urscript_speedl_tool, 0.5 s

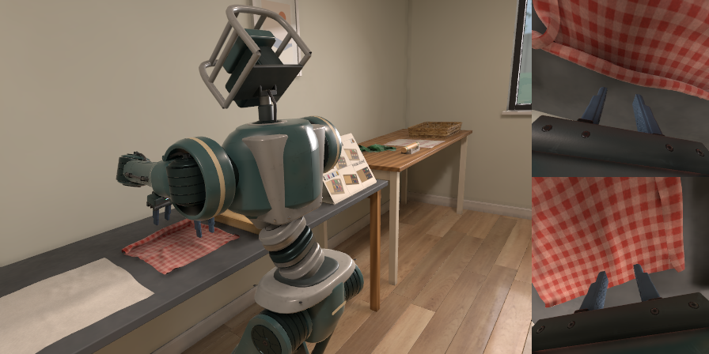R -252 476 1146, -2 100 2, 71 0 70, 42. L -448 467 1280, -24 95 22, -59 3 -81, 43. Base. Camera 1336, -2 25 97, 100 8 0

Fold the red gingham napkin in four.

speedl(in_tool([-0.041, -0.031, 0.014, 0.00, -0.05, -0.13]), a=5) # right
rq_move(157) # right
speedl(in_tool([0.002, -0.040, 0.008, 0.02, -0.02, 0.21]), a=5) # left
rq_move(156) # left
set_base([0.000, 0.000, 0.000])
